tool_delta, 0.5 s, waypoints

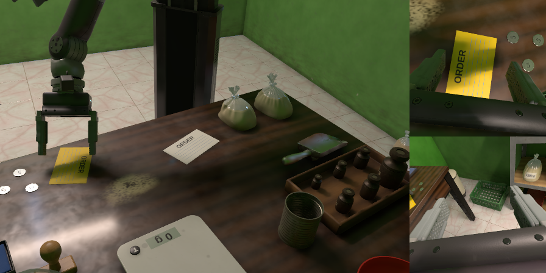R -490 344 1127, -46 37 -81, -85 8 52, 94. L -266 526 669, 6 79 -62, -99 -1 -11, 94. Camera 568, 4 58 82, 100 -6 0

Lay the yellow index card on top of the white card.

R500500500500500500500 L495495514501500501495
